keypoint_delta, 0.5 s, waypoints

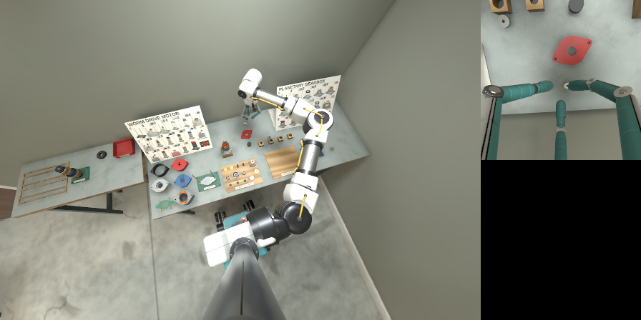R 56 875 638, 0 100 0, -95 0 30, 26, tips 0 -20 200, 17 10 200, -17 10 200. Base. Camera 1012, 0 93 36, 100 0 0

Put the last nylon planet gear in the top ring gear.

R478589532499500501495497516t500499500i501501500m500500500 B500500500
